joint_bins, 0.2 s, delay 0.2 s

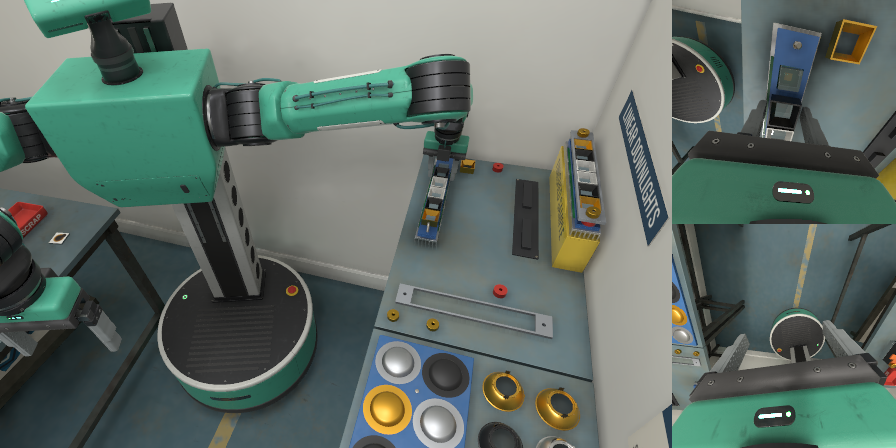R joints 109 11 -90 82 -72 96 -108, 577 40 1114, 0 0 -100, 0 -100 0, 110. L joints 127 57 90 109 -100 -55 -2, -46 709 845, 1 0 -100, 34 94 0, 50. Torso joints 584. Base. Camera 880 430 1633, -69 -2 -72, 3 100 -6

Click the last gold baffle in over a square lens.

128 128 128 128 128 128 128 255 128 127 127 128 127 127 129 116 128 128 128 128
